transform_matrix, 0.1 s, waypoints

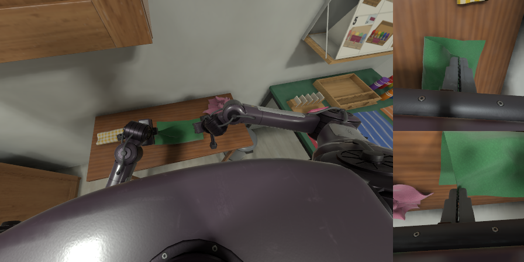R 435 -99 865, 51 15 -85, -15 98 8, 2. L 444 146 864, 44 0 -90, 90 -4 44, 2. Base. Head -12 63. Camera 115 -13 1457, 44 -9 -89, -20 -98 0
right matrix: -0.849 -0.154 0.505 0.435 -0.090 0.985 0.149 -0.099 -0.521 0.081 -0.850 0.865; gripper: 0.002
left matrix: 0.041 0.898 0.438 0.444 0.999 -0.045 -0.002 0.146 0.018 0.437 -0.899 0.864; gripper: 0.002
base: 0.000 0.000 0.000
head: -0.201 1.101

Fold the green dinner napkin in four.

right matrix: -0.956 -0.022 0.294 0.486 -0.004 0.998 0.062 -0.103 -0.295 0.058 -0.954 0.846; gripper: 0.004
left matrix: 0.069 0.961 0.266 0.501 0.997 -0.071 0.001 0.141 0.019 0.266 -0.964 0.847; gripper: 0.003
base: 0.000 0.000 -0.001
head: -0.198 1.098
